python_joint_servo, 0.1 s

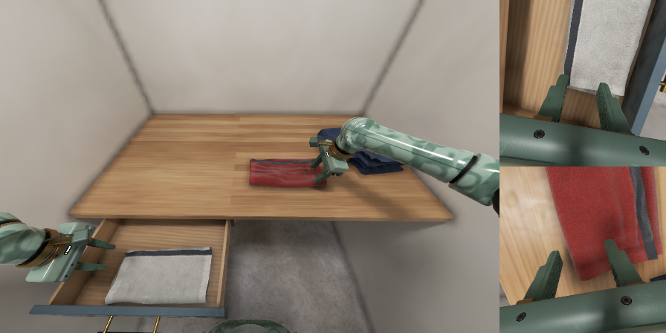R joints 82 47 -81 88 105 -82 -28, 576 -244 872, 18 22 -96, 98 0 18, 54. L joints -10 118 -32 132 -104 21 123, 304 387 840, 16 -22 -96, -99 1 -16, 36. Torso joints 289. Base. Head 0 46. Camera 167 0 1325, 70 0 -72, 0 -100 0
right.servo_j([1.425, 0.828, -1.417, 1.537, 1.827, -1.431, -0.490])
right.gripper.move(0.054)
left.servo_j([-0.183, 2.065, -0.551, 2.296, -1.808, 0.359, 2.150])
left.gripper.move(0.036)
torso.move(0.289)
base.move(0.000, 0.000, 0.000)
head.move(0.000, 0.799)

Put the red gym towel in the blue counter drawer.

right.servo_j([1.410, 0.834, -1.408, 1.495, 1.831, -1.420, -0.544])
left.servo_j([-0.180, 2.068, -0.556, 2.297, -1.803, 0.356, 2.147])
